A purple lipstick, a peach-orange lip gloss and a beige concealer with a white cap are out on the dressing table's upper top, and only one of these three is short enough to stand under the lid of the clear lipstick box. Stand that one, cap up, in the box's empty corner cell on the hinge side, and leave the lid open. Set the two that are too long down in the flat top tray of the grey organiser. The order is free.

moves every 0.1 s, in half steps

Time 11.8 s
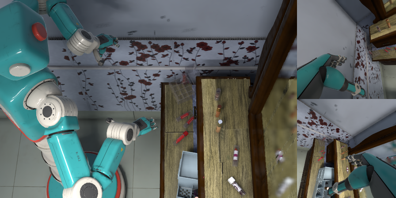C566 R483844379500600500572500569063t510492581i514569582m503570583r492570580l481569568e447798319 L457829440500600500428500431063t510508581i514431582m503430583r492430580l481431568e408792468

R496498499 L496498499
Rm500499500
Ri499500500m500487499r500493501l500499501
Ri497500500m500471490r500472496l501484505
Ri496500500m501463475r501460481l504464497
Rm501473471r502466465l505459479
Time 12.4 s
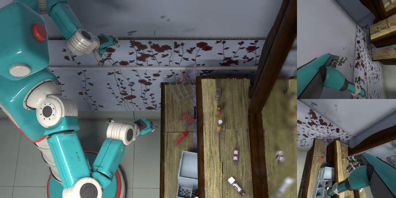C566 R483844379500600500572500569050t510492581i511569582m503535567r492535570l484542570e447798319 L457829440500600500428500431063t510508581i514431582m503430583r492430580l481431568e408791468

Rr502483468l503474470
Rr501496481l501492475
Rm501499495r500500494l500500490
Rt500501500i500499500l500501495
R504496503502504500500t500514501i500488501
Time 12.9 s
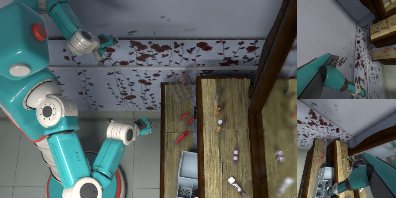C566 R483844379500600500572500569046t510492581i510569582m504529550r493526544l486525541e447798319 L457829440500600500428500431063t510508581i514431582m503430583r492430580l481431568e408791468

R513492505506508501500t500514501i500486501m500500499e505512505
R527486507508516500500t500513500i500487500e506522511
R537482509512522500500t500506500i500494500r500500499e513522515
R544478513516526501500t501525495i502476495m500500498r500500498l501500499
R550476514516530501500t500501500i500499500m500500499r500501500l501500500
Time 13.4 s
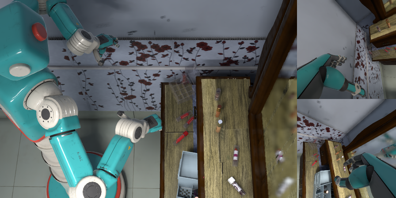C566 R493840382500599511584494554008t510518581i510543582m504529548r493526543l486526539e450803321 L457829440500600500428500431063t510508581i514431582m503430583r492430580l481431568e408792468

R554476515518530502500t501506499i501493499r500501500
R554476515518530502500t499489501i499511501m500500501r500500501
R552474516518530502500
R552474516518532502500
R552474514518532502500t500498500
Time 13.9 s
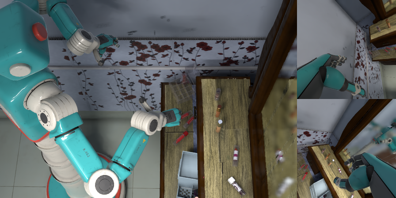C566 R508833387503596527596490527021t509509582i510552582m504529549r493527544l486526539e458805327 L457829440500600500428500431063t510508581i514431582m503430583r492430580l481431568e408792468

R552476514518530502500
R552476514518530502500
R552474514518532503500
R550474514516532503500
R550476516516530501500
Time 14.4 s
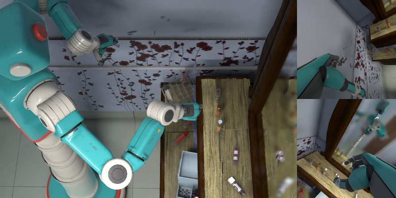C566 R523827391510591540600490498021t510509582i510552582m504529549r493526544l486526539e467805334 L457829440500600500428500431063t510508581i514431582m503430583r492430580l481431568e408792468

R550476516518530502500
R550474516518530502500
R550474516518530502500
R552474516518532502500
R550476516518530502500
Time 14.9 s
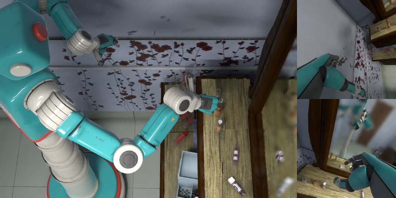C566 R538821396521584550595496469021t510509582i510552582m504529549r493526544l486526539e474807347 L457829440500600500428500431063t510508581i514431582m503430583r492430580l481431568e408792468

R546476515516528501500
R538480512514524501500
R529484510510520500500
R515490507506512499500 L496500499
R504494503
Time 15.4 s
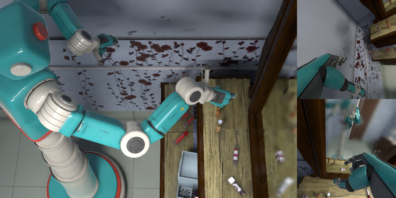C566 R547817399529579554588500453021t510509582i510552582m504529549r493526544l486526539e478807358 L457829440500600500428500431063t510508581i514431582m503430583r492430580l481431568e408792468

hold
hold
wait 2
R494498499
R492496498
R492496498
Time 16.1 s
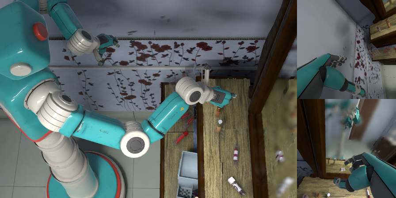C566 R547817399529579554588500453021t510509582i510552582m504529549r493526544l486526539e478807358 L457829440500600500428500431063t510508581i514431582m503430583r492430580l481431568e408792468

hold
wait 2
R494502499 L496502499
R494510499e500514508 L496510499e498526498
R496520499e500528512 L496520501e496546497
R496528501e501538515 L496530501e496554497
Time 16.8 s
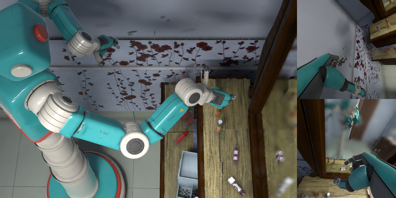C566 R547819398529579554588500453021t510509582i510552582m504529549r493526544l486526539e478810358 L457831440500600500428500431063t510508581i514431582m503430583r492430580l481431568e408797467

R496534501e502544513 L498536502e499558496
R496544499e500550512 L498544500e499566496
R496550499e498552512 L496552499e497570493
R494552499e498552512 L496554499e497566495
R494546499e500548510 L496546499e499558496
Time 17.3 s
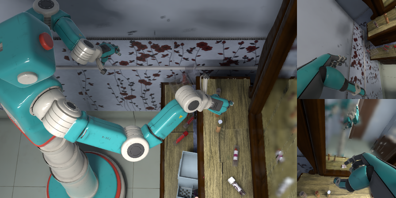C566 R547832398529579554588500453021t510509582i510552582m504529549r493526544l486526539e477823360 L457844440500600500428500431063t510508581i514431582m503430583r492430580l481431568e407814466

R496540499e502544509 L496540499e500552498
R496538501e502544509 L496540499e500552498
R496542501e502546509 L496542499e500554498
R496544499e502546509 L496544499e500556498
R496540499e502546509 L496542501e500554498
